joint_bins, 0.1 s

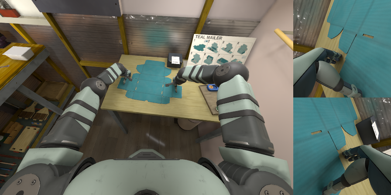R joints 101 14 30 70 31 5 -28, 628 -221 876, -10 -16 -98, 100 -1 -10, 81, tips 12 -11 103, 18 89 104, 3 89 105, -10 90 102. L joints 86 2 35 30 24 -18 -55, 703 159 876, -3 19 -98, -93 35 10, 81, tips 13 10 103, 18 -89 104, 4 -89 105, -11 -90 102. Torso joints 804. Base. Head 0 58. Camera 123 0 1523, 53 0 -85, 0 -100 0

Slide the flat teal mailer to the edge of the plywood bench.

128 128 128 129 128 129 129 255 128 128 128 128 128 128 128 128 128 128 128 128 131 131 130 136 129 133 128 255 128 128 128 128 128 128 128 128 128 128 128 128 128 128 128 128 128 128
